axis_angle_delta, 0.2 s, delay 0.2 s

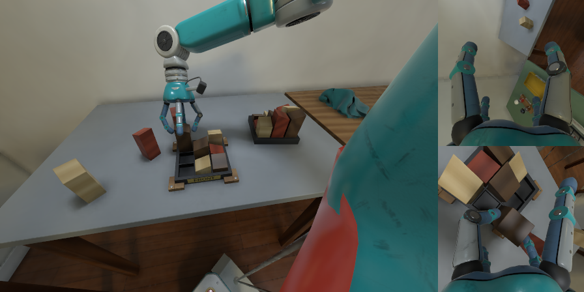R 456 -237 95, -35 29 -89, 59 81 3, 50, tips 0 -31 123, 89 0 114, 0 32 123, -83 0 119. L 264 403 393, 65 -55 -52, -75 -55 -36, 126, tips 0 73 123, 73 0 123, 0 -73 123, -73 0 123. Base. Head -46 43. Camera 134 -60 353, 51 -52 -68, -72 -70 0

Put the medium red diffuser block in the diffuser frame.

right position: 3.2 -1.6 3.6; rotation: -0.30 -0.95 0.06 20.7; gripper: 5.6; thumb: 0.0 -0.3 0.0; index: 0.4 0.0 -0.3; middle: 0.0 0.2 0.0; ring: -1.1 0.0 -0.8
left position: 0.0 0.0 0.0; rotation: -0.11 0.99 0.03 0.1
base: 0.0 0.0 0.0
